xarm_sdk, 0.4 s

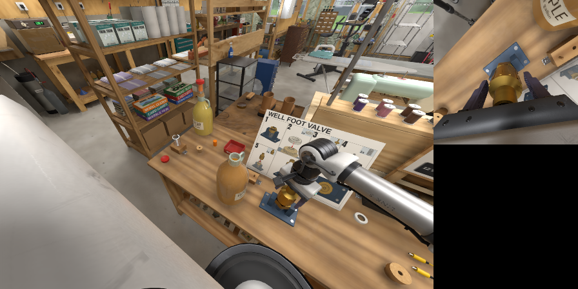R 584 -31 115, -1 0 -100, 42 91 -1, 75. Base. Camera 238 45 611, 60 40 -70, 56 -83 0
arm.set_servo_cartesian([583.7, -31.0, 115.3, -179.6, -0.2, 154.9])
arm.set_gripper_position(579)
base.move(0.0, 0.0, 0.0)

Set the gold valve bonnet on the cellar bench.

arm.set_servo_cartesian([583.4, -31.0, 115.2, -179.7, -0.2, 155.0])
arm.set_gripper_position(270)
base.move(0.0, -0.1, 0.0)
